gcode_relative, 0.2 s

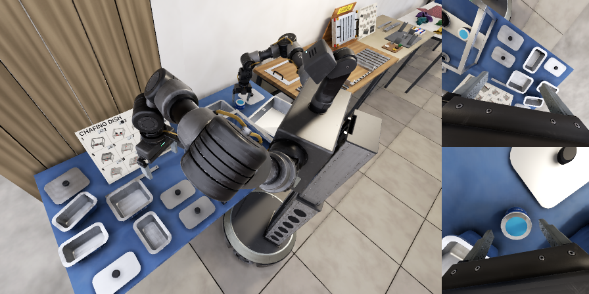R 506 -435 70, 0 0 -100, -75 -66 0, 96. L 401 422 432, 0 0 -100, 0 100 0, 110. Base. Camera 82 664 987, 27 -56 -78, -85 -51 7

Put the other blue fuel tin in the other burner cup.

T1 G91 G1 X-0.2 Y0.2 Z-16.8 A0.4 B-0.2 C0.3 S55.8
